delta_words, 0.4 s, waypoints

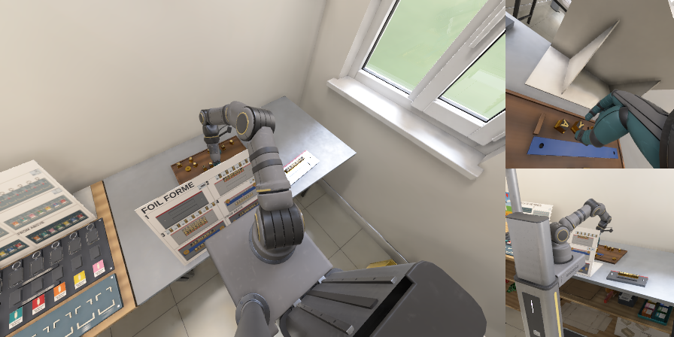R -155 686 455, -1 100 -1, 9 -1 -100, 13, tips 13 21 105, 12 57 105, 6 37 62. Base. Head -34 58. Camera 766, 0 84 54, 100 0 0

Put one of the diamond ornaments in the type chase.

R left 58 down 16 near 58 ccw 30t500500500i500500500m500500500
